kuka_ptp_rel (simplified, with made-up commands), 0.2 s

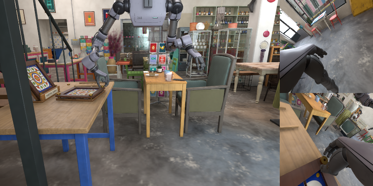R joints -26 36 102 68 -88 -115, 172 -370 838, 1 0 -100, -45 90 0, 33, tips 15 23 124, 23 71 125, 5 71 125, -11 40 66, -27 37 60. L joints -33 -1 133 -19 -67 32, 280 320 983, 0 0 -100, -86 -50 0, 96, tips 15 12 123, 26 -105 124, 5 -106 125, -16 -106 122, -40 -102 103. Torso joints 619. Base. Camera 1579 -94 1162, -96 2 -27, 2 100 -1

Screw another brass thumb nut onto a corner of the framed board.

R: PTP_REL {A1 0.75, A2 -0.89, A3 -0.50, A4 -1.36, A5 -1.74, A6 -1.99}
L: PTP_REL {A1 0.00, A2 0.13, A3 0.01, A4 0.04, A5 -0.03, A6 0.08}
